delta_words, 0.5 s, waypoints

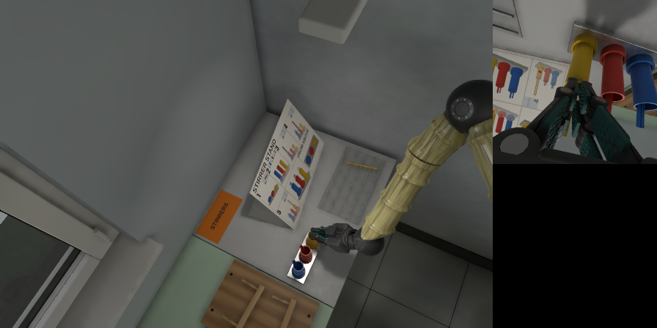R 70 1327 388, -59 74 32, -47 0 -88, 5. Base. Camera 1467, -12 88 45, 99 13 0

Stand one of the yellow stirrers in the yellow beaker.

R down 4 tipaway 0 close 5 B500500500
